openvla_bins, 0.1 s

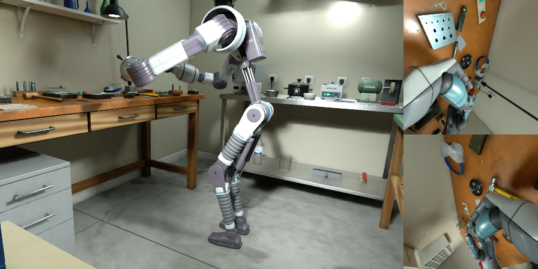R -504 -476 2039, -77 -17 -62, -49 77 41, 0, tips 15 55 149, 26 64 151, 9 54 81. L -528 -465 1998, -2 -46 89, 49 -77 -40, 10, tips 22 -36 153, 23 -79 154, 9 -55 81. Base. Camera 1069, 4 -98 -21

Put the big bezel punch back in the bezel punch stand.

128 128 128 128 128 128 0 128 131 128 128 126 128 128 128 128 128 128 128 128 128 128 37 128 128 128 128 128 128 128 127 131 128 128 128
